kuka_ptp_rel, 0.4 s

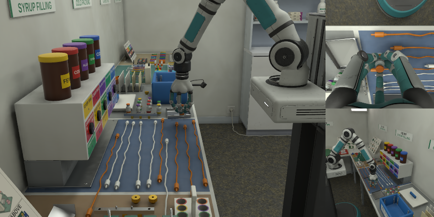R joints 33 30 119 1 31 -70, 438 -245 871, 0 1 -100, 81 59 1, 18, tips 0 -16 147, 16 -5 146, 10 14 147, -10 14 147, -16 -5 146. Torso joints 697. Base. Camera 496 1192 1375, 2 -94 -33, -100 -2 -2

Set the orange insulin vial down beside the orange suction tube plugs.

PTP_REL {A1 2.66, A2 3.78, A3 -0.98, A4 0.01, A5 -2.79, A6 -2.68}
GRIP(3.7)
SET_little({little_x -1.2, little_y 1.1, little_z 0.8})
